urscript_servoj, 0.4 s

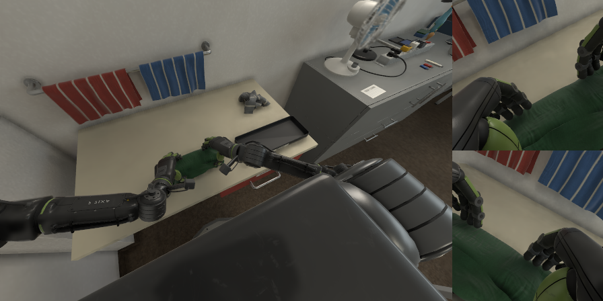R joints 1 43 -35 128 9 -45 50, 401 -111 808, 25 35 -90, 92 20 34, 64, tips 16 7 124, 21 86 125, 4 86 125, -12 87 121, -28 89 109. L joints 71 31 -118 125 -8 -74 122, 400 14 807, 28 -32 -90, -94 9 -32, 64, tips 16 -7 123, 21 -87 125, 4 -87 125, -13 -87 122, -27 -89 109. Torso joints 394. Base. Head -26 57. Camera 84 -30 1349, 49 -23 -84, -44 -90 0
servoj([0.0233, 0.7584, -0.6091, 2.2421, 0.1633, -0.7907, 0.8656]) # right
rq_move(85) # right
set_thumb([0.016, 0.007, 0.124]) # right
set_index([0.021, 0.086, 0.125]) # right
set_middle([0.004, 0.086, 0.125]) # right
set_ring([-0.012, 0.087, 0.121]) # right
set_little([-0.028, 0.089, 0.109]) # right
servoj([1.2374, 0.5483, -2.0562, 2.1863, -0.1416, -1.2954, 2.1225]) # left
rq_move(84) # left
set_thumb([0.016, -0.007, 0.123]) # left
set_index([0.021, -0.087, 0.125]) # left
set_middle([0.004, -0.087, 0.125]) # left
set_ring([-0.013, -0.087, 0.122]) # left
set_little([-0.027, -0.089, 0.109]) # left
set_torso([0.394])
set_base([0.000, 0.000, 0.0000])
set_head([-0.4504, 1.0007])

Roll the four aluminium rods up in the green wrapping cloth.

servoj([0.0957, 0.7517, -0.6378, 2.2144, 0.2495, -0.8588, 0.8483]) # right
rq_move(52) # right
set_thumb([0.013, -0.006, 0.123]) # right
set_index([0.021, 0.086, 0.126]) # right
set_ring([-0.012, 0.088, 0.121]) # right
servoj([1.2770, 0.5459, -2.0483, 2.1648, -0.0408, -1.2389, 2.1161]) # left
rq_move(55) # left
set_thumb([0.013, 0.004, 0.123]) # left
set_index([0.021, -0.086, 0.125]) # left
set_middle([0.004, -0.086, 0.125]) # left
set_ring([-0.013, -0.088, 0.122]) # left
set_base([0.000, 0.000, -0.0002])
